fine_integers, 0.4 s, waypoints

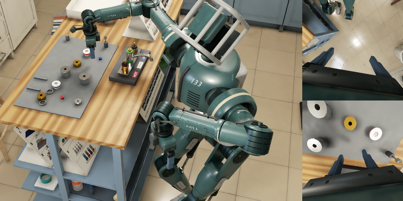R 339 -601 97, 0 1 -100, -31 -95 0, 57. L 343 237 257, 0 0 -100, 0 100 0, 110. Base. Camera 768 1090 1485, -29 -64 -71, -91 41 0
33867,-60065,9739,-30987,4842,34,5660,34320,23651,25685,-28,31403,-6,11000,0,0,0

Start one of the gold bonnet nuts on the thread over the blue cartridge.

41866,-63934,6422,-31342,1787,-128,5660,34319,23654,25685,-29,31407,-4,11000,-12,-11,1
